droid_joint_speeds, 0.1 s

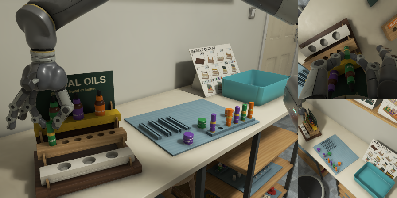R joints 0 58 21 61 -40 71 -14, 774 135 179, 6 1 -100, 96 26 6, 13, tips 0 -20 176, 30 94 176, 0 17 178, -30 98 176. Torso joints 818. Base. Camera 297 629 475, 32 -89 -34, -94 -34 0

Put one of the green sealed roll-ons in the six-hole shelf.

[0.00, 0.00, 0.00, 0.00, 0.00, 0.00, 0.00, 1.00, 0.000, -0.043, 0.022, 0.000, 0.000, 0.000, 0.000, 0.084, 0.040, 0.000, 0.000, 0.000, 0.000, 0.000, 0.000, 0.00]
